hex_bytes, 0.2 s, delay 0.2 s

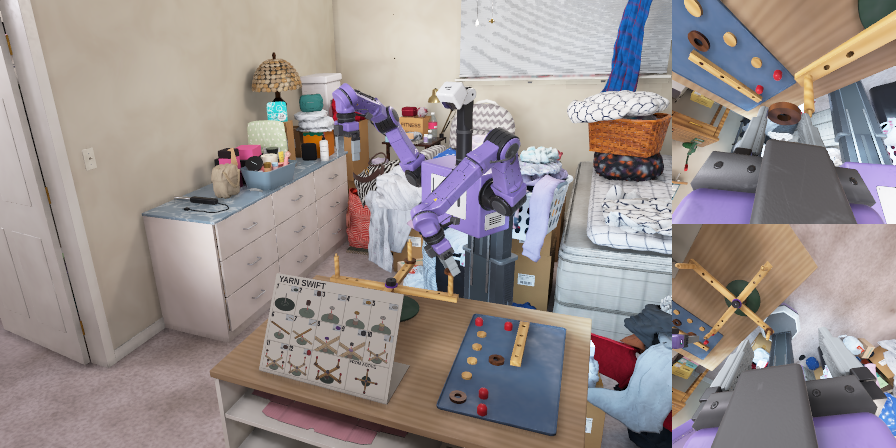R 19 432 1903, 0 100 0, -52 0 86, 94. L 333 750 1568, 44 89 9, -23 1 97, 45. Base. Camera 1770, -2 34 94, 100 6 0

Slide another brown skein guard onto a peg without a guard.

8008008008008008000008078107FE7F67FD7F1A8B800800800
